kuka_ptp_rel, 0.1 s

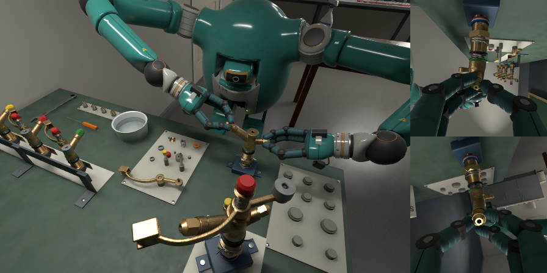R joints 124 63 -107 117 13 12 -1, 445 66 172, 3 91 -41, -98 11 16, 6, tips 0 -14 145, 12 16 146, -12 2 144. L joints 67 91 -55 105 -15 57 -3, 450 186 147, -3 -94 -34, 100 -2 -2, 2, tips 0 10 145, 12 -10 146, -12 -8 147. Torso joints 413. Base. Camera 881 174 537, -67 -27 -69, -39 92 2

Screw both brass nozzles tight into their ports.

R: PTP_REL {A1 1.16, A2 -0.31, A3 -1.40, A4 0.20, A5 4.95, A6 -0.16, A7 6.71}
R: GRIP(0.0)
L: PTP_REL {A1 -1.86, A2 -0.10, A3 2.62, A4 0.45, A5 -1.30, A6 -0.24, A7 -9.48}
L: GRIP(0.0)
